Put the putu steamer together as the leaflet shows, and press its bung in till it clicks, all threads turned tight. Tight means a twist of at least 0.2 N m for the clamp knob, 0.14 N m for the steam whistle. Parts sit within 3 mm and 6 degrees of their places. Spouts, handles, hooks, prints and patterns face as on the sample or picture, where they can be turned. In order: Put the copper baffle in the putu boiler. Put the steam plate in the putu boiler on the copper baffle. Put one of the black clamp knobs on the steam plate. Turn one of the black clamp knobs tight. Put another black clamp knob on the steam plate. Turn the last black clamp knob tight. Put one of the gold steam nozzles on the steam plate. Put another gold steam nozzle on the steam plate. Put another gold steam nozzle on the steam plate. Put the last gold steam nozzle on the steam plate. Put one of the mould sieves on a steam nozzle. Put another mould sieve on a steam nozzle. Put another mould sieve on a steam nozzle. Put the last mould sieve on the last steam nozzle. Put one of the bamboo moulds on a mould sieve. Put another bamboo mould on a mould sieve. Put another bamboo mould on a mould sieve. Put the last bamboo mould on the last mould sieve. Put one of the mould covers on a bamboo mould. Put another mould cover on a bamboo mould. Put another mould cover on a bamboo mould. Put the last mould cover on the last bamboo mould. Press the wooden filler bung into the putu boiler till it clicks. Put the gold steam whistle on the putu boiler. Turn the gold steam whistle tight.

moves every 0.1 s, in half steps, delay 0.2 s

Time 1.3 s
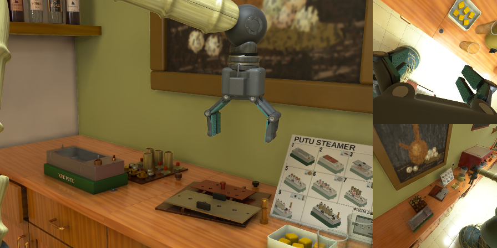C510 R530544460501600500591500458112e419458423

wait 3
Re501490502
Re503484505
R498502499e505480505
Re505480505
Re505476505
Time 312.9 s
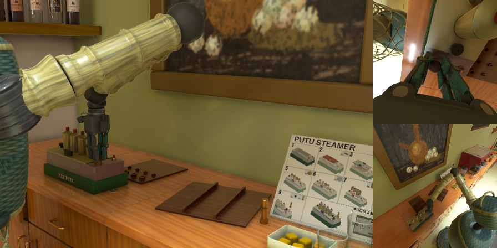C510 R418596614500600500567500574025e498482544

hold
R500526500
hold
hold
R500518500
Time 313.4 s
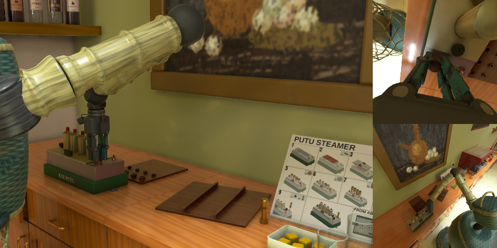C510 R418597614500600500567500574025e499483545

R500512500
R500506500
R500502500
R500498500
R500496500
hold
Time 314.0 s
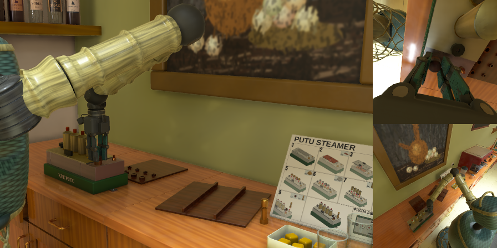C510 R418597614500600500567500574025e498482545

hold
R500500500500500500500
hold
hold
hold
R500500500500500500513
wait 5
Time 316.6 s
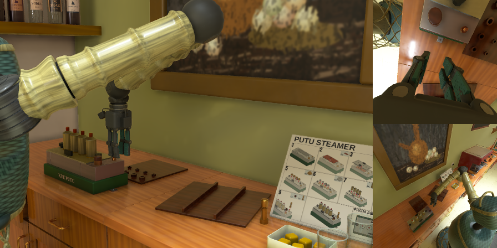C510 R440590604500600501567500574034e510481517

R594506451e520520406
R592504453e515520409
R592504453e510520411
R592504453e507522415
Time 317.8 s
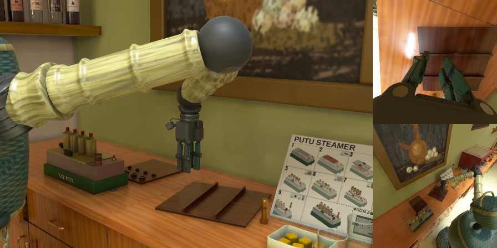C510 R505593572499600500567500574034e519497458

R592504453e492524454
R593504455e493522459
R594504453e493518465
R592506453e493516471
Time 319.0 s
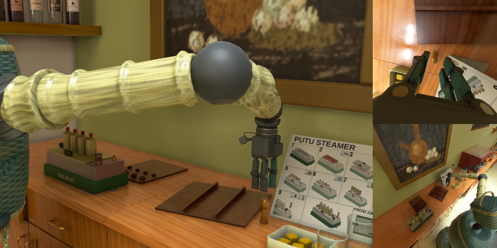C510 R560599545499600500567500574034e516510437

R498510499
R498506499
R498504501
hold
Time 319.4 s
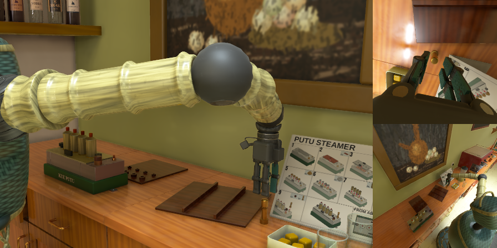C510 R561602544500600500567500574034e516510438

hold
hold
R498512499
R498526499
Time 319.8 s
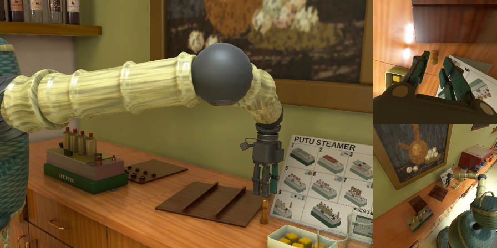C510 R561603544500600500567500574034e516510438

R498538499
R499544502
R499538502
R498524499e503512503
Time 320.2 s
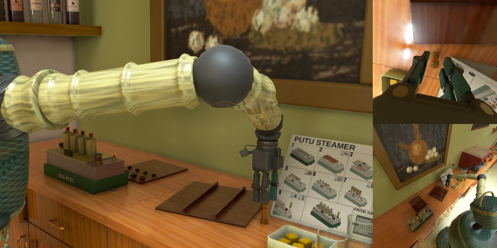C510 R561609544500600500567500574034e517511439

R498510499
hold
hold
R499498502500500500478
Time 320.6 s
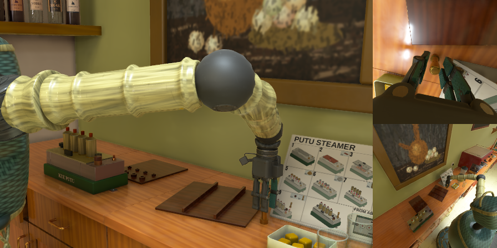C510 R561614544500600500567500574034e518513440

hold
hold
hold
hold
hold
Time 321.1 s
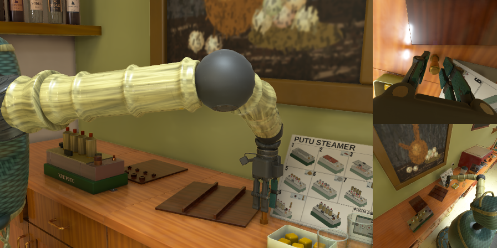C510 R561614544500600500567500574034e518513441

hold
hold
R498498501500500500494
hold
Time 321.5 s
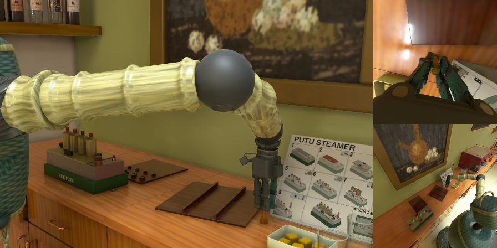C510 R561614544500600500567500574017e518513440

hold
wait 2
R500486500
R495474503
R480460513
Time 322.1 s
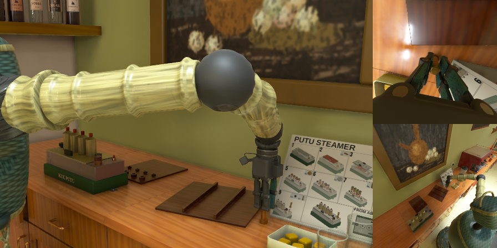C510 R561614544500600500567500574017e518513441

R462452525
R439456541e501484511
R419468554e505480526
R411474560e507476535
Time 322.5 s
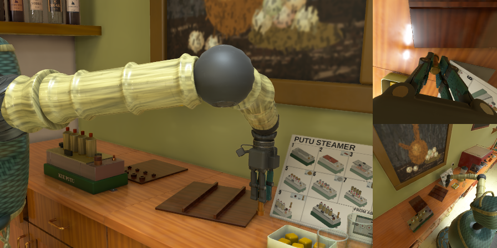C510 R557606547500600500567500574017e517510440

R411472560e506476537
R411474558e507476541
R411474558e508476548
R411474558e506472552
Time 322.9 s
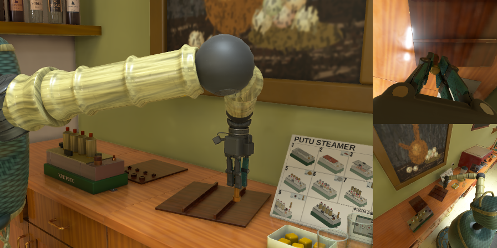C510 R541601557500600500567500574017e518505446

R411474558e505470555
R411474558e504470559
R413474559e503472565
R413474559e500468568
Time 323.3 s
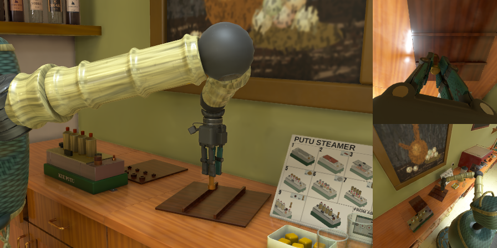C510 R519595571500600500568500574017e519499457

R411474560e499468572
R411474558e496468574
R413474559e493470577
R413472559e491470578
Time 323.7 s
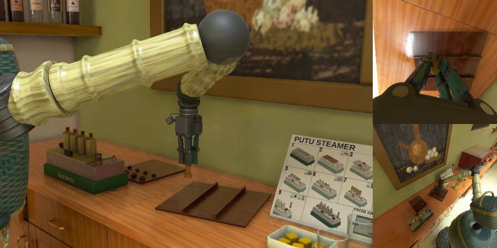C510 R500589584500600500568500574017e519492472

R411474558e488470582
R411474558e483470583
R413474559e478472585
R413474559500500500500e476474585
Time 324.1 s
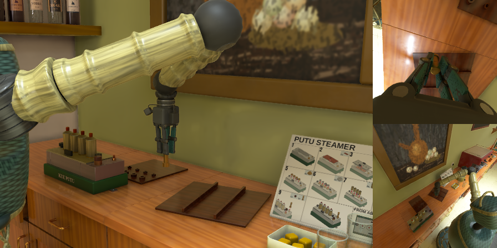C510 R480584596500600500568500574017e517484490

R413474559e475474584
R414474557e471474583
R412474556499500502500e466474584
R411476558e462478583
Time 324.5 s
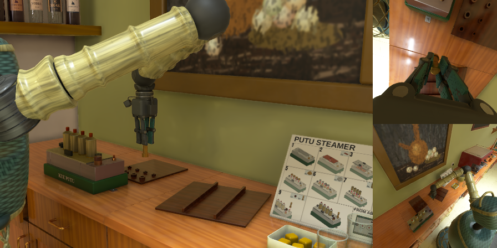C510 R463579607501600500568500574017e511478508

R415476559e459480580
R416476556e458482576
R424480549e460484570
R444494536e470494554
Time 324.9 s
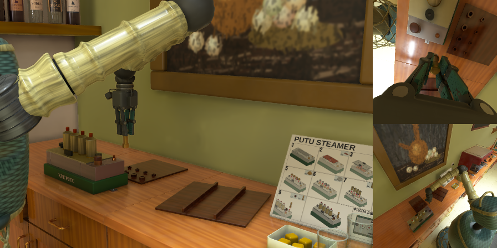C510 R441573621500600499568501574017e502473527

R467512522e484504535
R487520509e495510519
R498520501e502510509
R498516499
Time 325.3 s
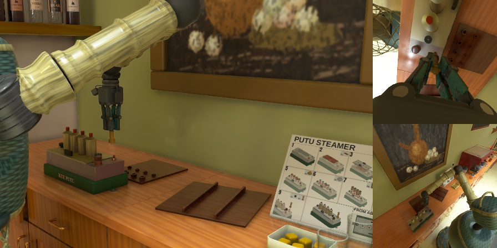C510 R428572629500600499568500574017e495471539

R498510499
R500506500
R501504498
R501502498
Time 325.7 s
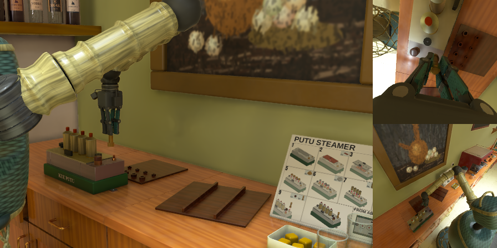C510 R428575629500600500567501574017e496473541

R500500500
hold
hold
R507508498
R514516494
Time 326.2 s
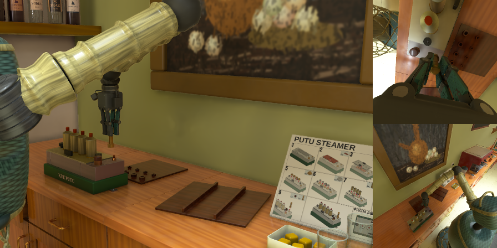C510 R428576629500600500567500574017e496473541

R514522494
R509522496
R502520499e505514504
R500516500
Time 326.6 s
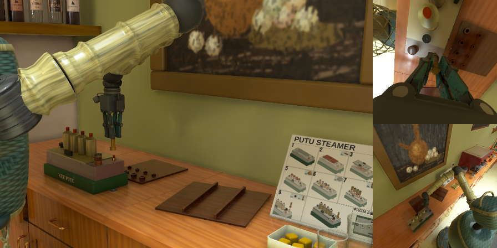C510 R431579628500600500567500574017e497474540

R500516500
R501514498
R498514499
R500514500
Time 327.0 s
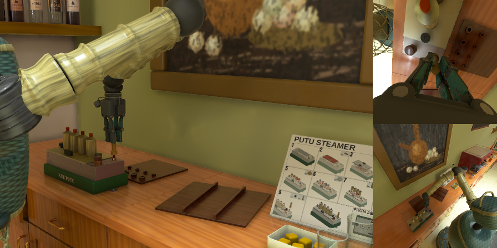C510 R431583628500600500567500574017e497476541

hold
hold
R501504502500522500500e497498503
R501504502500548500500
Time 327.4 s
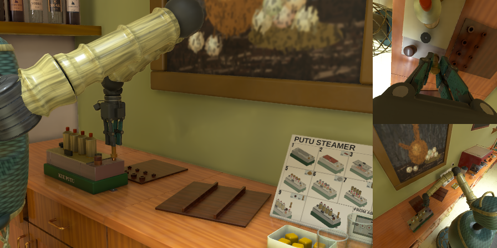C510 R431586628500600500567500574017e497477542

R501502502500574500500e482476505
R501502502499594498500e475468508
R501502502499602498500
R501502502498600499500e468458510
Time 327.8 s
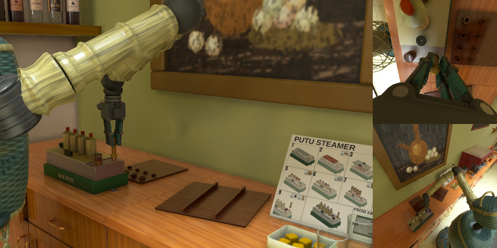C510 R431586628500600500587500548017e496474542

R501502502498576499500
R501502502500550500500e482480505
R501502502501538498500
R501502502501536498500
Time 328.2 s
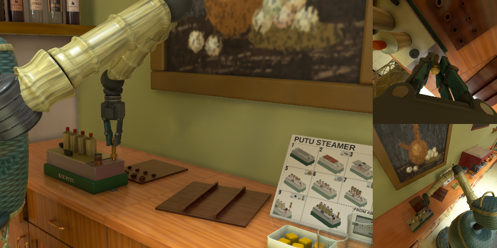C510 R431586628500600500598500483017e490466543

R501502502500536500500e486488506
R501502502498538499500
R501502502498542499500e481484507
R501502502501546498500
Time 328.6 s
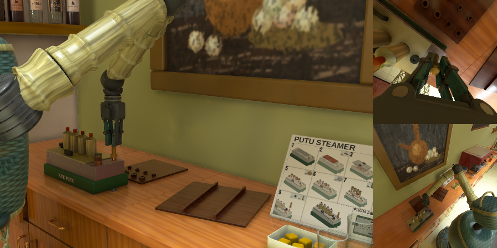C510 R431586628500600500590500456017e486462544

R501502502501530498500
hold
R501502502500502500500
hold
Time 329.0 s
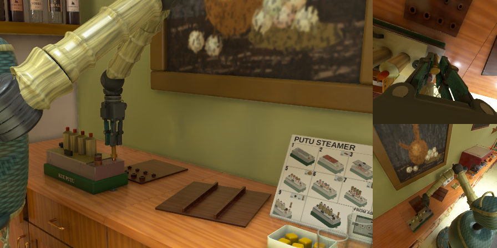C510 R431586628500600500575500433017e482458545

R500500500
hold
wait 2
R499500502500478500512
R501502504500452500500e521524500
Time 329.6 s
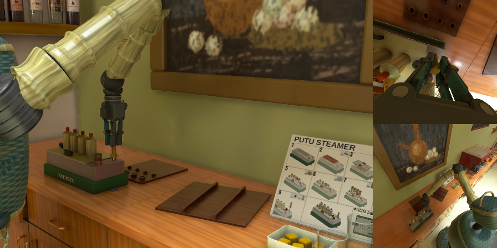C510 R431586628500600500574500433017e482458545

R501502502500426500500e532538496
R500502500500406500500e540546492
R498500499500398500500
R498500499502396501500e535544493
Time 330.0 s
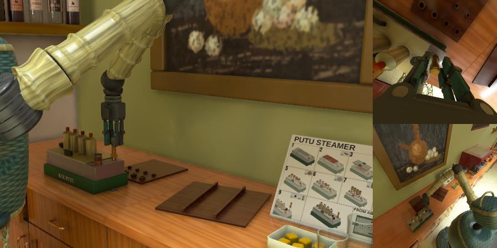C510 R431586628500600500592500461029e486463544

R499500502502394501500e536548491
R502500501500396500500
R500500500500396500500e526542495
R498498501499396502500
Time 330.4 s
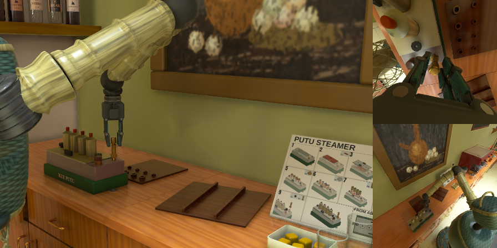C510 R431586628500600500593500537029e494472543

R498502499499396502500e524540496
R500502500502396501500
R500500500502394501500e520536495
R500500500500394500500
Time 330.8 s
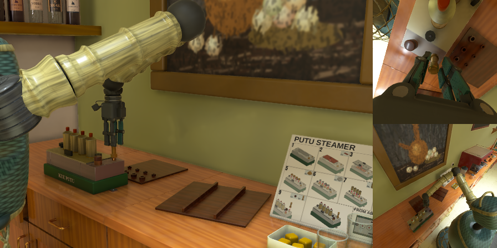C510 R431586628500600499540501592029e499481542

R500500500500396500500e516534496
R498500499502396501500
R498500499501396502500e514530495
R500500500500396500500e513530499
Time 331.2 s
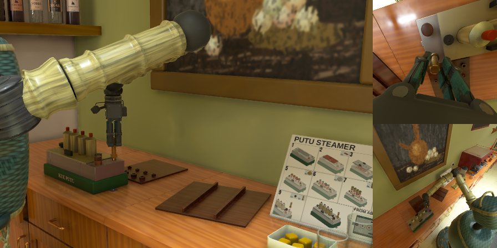C510 R431586628500600499471501596029e503488541

R500500500500396500500
R500500500500396500500e511526497
R498500499502396501500
R500502500500398500500e508526500
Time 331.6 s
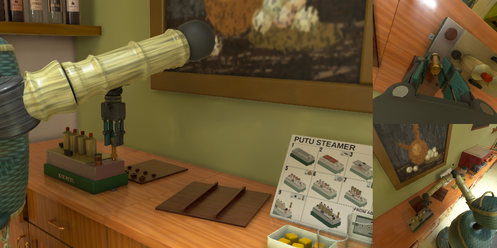C510 R431586628500600500407500538029e506494540

R499500502500418500500
R498500501499444502483
R498498499500490500500e502504499
R501500498500534500500e498498501
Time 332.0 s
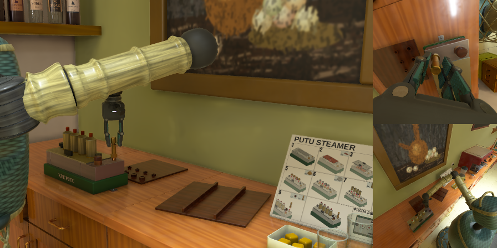C510 R431586628500600500406500467029e507499540

R502500501500572500500e496486499
R501500502500596500500e494478498
R501500502499606498500e491474502
R501500502499604498494
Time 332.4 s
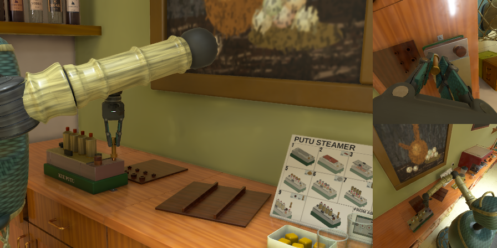C510 R431586628500600500403500476017e507498540

R501500502500578500500e491480502
R501500502500550500500
R501500502501538498500e495490503
R501500502501538498500
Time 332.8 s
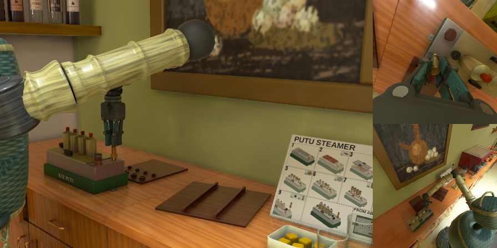C510 R431586628500600500414500551017e506493540

R501500502500536500500
R501500502500538500500e496492501
R501500502498562499500e493486502
R501500502498590499500e488476505
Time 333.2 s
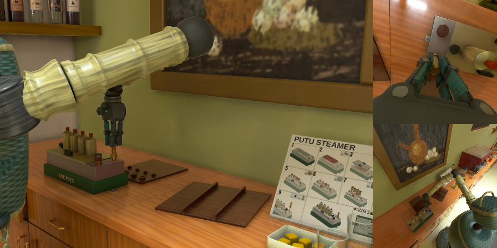C510 R431586628500600500431500572017e505491540

R501500502499604498500e486470505
R501500502499606498500
R501498502499580498500e484472504
R501498502498554499500
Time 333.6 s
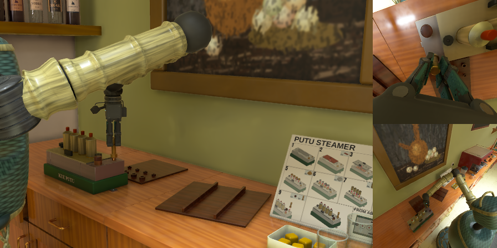C510 R431586628500600500483500599017e503487541

R501498502498540499500
R501498502498538499500
R501498502498536499500e495490503
R501498502500540500500
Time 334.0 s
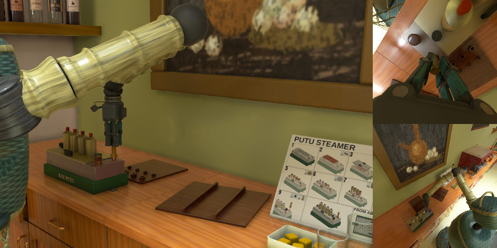C510 R431586628500600500529500596017e500482541

R501498502500564500500e486480505
R501498502498590499500e479470507
R501498502499604498500e475462508
R501498504499608498500
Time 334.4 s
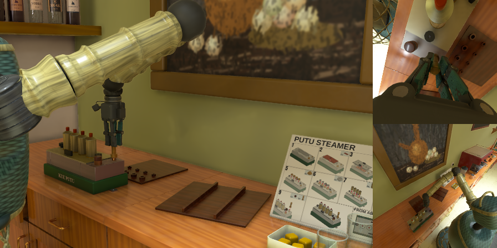C510 R431586628500600500553500585017e499479542

R501498502498608499500e469456508
R501498502500604500500e469460506
R501498502501580498500
R501498502499554498500e479476507
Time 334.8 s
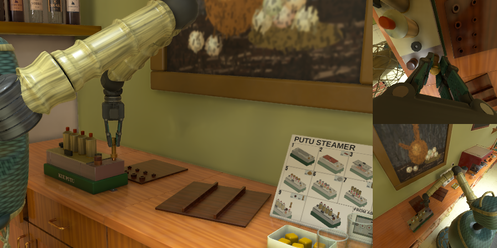C510 R431586628500600500599500515017e493470543

R501498504498540499500
R501498504500536500500
R501498504501536498500
R501498504501538498500e485482502
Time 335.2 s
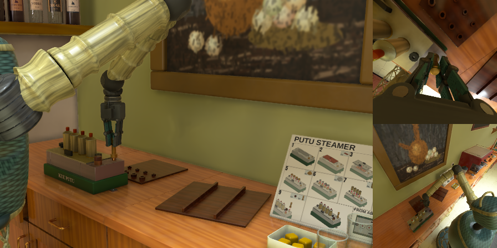C510 R431586628500600499595500469017e489465544

R501498502500544500500
R501498502500548500500
R501498504501534498500
hold
